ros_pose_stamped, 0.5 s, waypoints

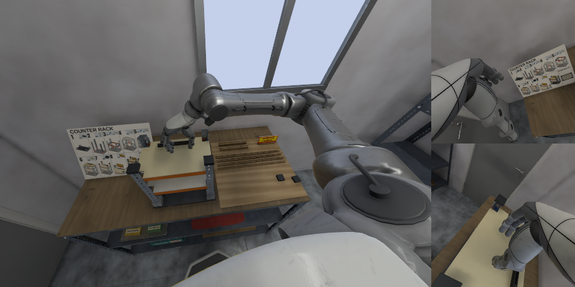R 505 -47 1197, -3 2 -100, 24 97 1, 51, tips 13 17 134, 24 84 135, 6 84 135, -11 84 132. L 537 442 1433, 0 0 -100, -100 0 0, 104, tips 9 10 133, 25 -112 135, 7 -113 135, -11 -113 131. Base. Head -23 47. Camera 129 -29 1599, 63 -27 -73, -39 -92 0
right_pose: {position: {x: 0.5049, y: -0.0474, z: 1.1972}, orientation: {x: -0.122, y: -0.992, z: -0.009, w: 0.016}}
right_gripper: {position: 0.0511}
right_thumb: {thumb_x: 0.0131, thumb_y: 0.0171, thumb_z: 0.1340}
right_index: {index_x: 0.0245, index_y: 0.0843, index_z: 0.1353}
right_middle: {middle_x: 0.0064, middle_y: 0.0845, middle_z: 0.1352}
right_ring: {ring_x: -0.0114, ring_y: 0.0845, ring_z: 0.1315}
left_pose: {position: {x: 0.5365, y: 0.4425, z: 1.4334}, orientation: {x: 0.707, y: -0.707, z: 0.001, w: 0.002}}
left_gripper: {position: 0.1037}
left_thumb: {thumb_x: 0.0088, thumb_y: 0.0099, thumb_z: 0.1331}
left_index: {index_x: 0.0249, index_y: -0.1125, index_z: 0.1348}
left_middle: {middle_x: 0.0065, middle_y: -0.1126, middle_z: 0.1353}
left_ring: {ring_x: -0.0113, ring_y: -0.1132, ring_z: 0.1313}
base: {forward: 0.0000, left: 0.0000, turn_left: 0.000}
head: {pan: -0.398, tilt: 0.819}

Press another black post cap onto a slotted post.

right_pose: {position: {x: 0.4767, y: -0.2422, z: 1.1447}, orientation: {x: -0.105, y: -0.993, z: 0.002, w: 0.053}}
right_gripper: {position: 0.0510}
right_thumb: {thumb_x: 0.0134, thumb_y: 0.0171, thumb_z: 0.1340}
right_middle: {middle_x: 0.0064, middle_y: 0.0841, middle_z: 0.1351}
right_ring: {ring_x: -0.0114, ring_y: 0.0843, ring_z: 0.1315}
left_pose: {position: {x: 0.5364, y: 0.4417, z: 1.4337}, orientation: {x: 0.707, y: -0.707, z: 0.000, w: 0.002}}
base: {forward: 0.0001, left: 0.0001, turn_left: 0.000}
head: {pan: -0.400, tilt: 0.820}
